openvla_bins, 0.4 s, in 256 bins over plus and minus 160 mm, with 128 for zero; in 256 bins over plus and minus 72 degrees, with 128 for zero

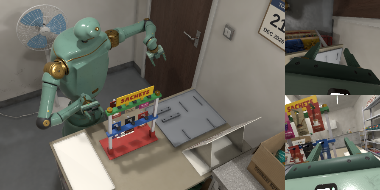R -273 117 1769, 48 37 -79, -87 31 -39, 75. L 120 -238 2128, 34 56 75, 88 -48 -4, 77. Base. Camera 1543, 7 -71 -70

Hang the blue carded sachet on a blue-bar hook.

done
